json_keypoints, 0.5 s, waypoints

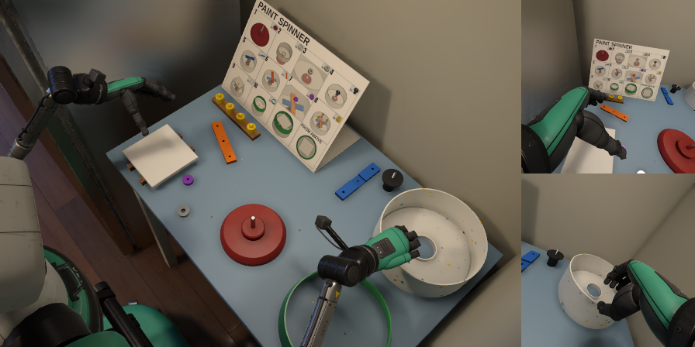R 681 -313 133, 45 -1 -89, 87 -24 44, 36, tips 15 22 124, 21 72 125, 4 72 125, -12 73 122, -27 75 109. L 461 263 230, 28 -61 -74, -91 -42 0, 96, tips 15 12 123, 21 -106 124, 4 -106 125, -13 -107 122, -28 -104 102. Base. Camera 181 -438 1096, 35 40 -85, 76 -65 1
{"right": {"points": [626.7, -311.6, 240.2, 656.5, -306.2, 120.8, 704.9, -319.5, 145.4], "thumb": [14.8, 21.5, 124.3], "index": [20.9, 72.2, 125.3], "middle": [4.1, 72.5, 125.1], "ring": [-12.4, 73.2, 121.7], "little": [-27.4, 75.1, 109.2]}, "left": {"points": [426.4, 335.9, 319.3, 408.0, 238.3, 230.4, 513.1, 287.3, 230.5], "thumb": [15.1, 12.0, 123.1], "index": [21.1, -105.7, 124.2], "middle": [4.0, -106.2, 125.3], "ring": [-12.5, -106.9, 121.6], "little": [-28.1, -104.4, 102.2]}, "base": [0.0, 0.0, 0.000]}

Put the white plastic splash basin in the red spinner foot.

{"right": {"points": [624.4, -309.7, 183.3, 654.5, -304.7, 63.8, 703.3, -317.0, 88.9], "thumb": [14.7, 21.3, 124.3], "index": [20.9, 72.7, 125.7], "middle": [4.1, 72.8, 125.5], "ring": [-12.4, 73.6, 121.7], "little": [-27.3, 75.0, 109.2]}, "left": {"points": [426.4, 336.0, 319.3, 408.0, 238.4, 230.4, 513.1, 287.3, 230.5], "thumb": [15.0, 12.0, 123.1], "middle": [3.9, -106.2, 125.3]}, "base": [0.0, 0.2, 0.000]}
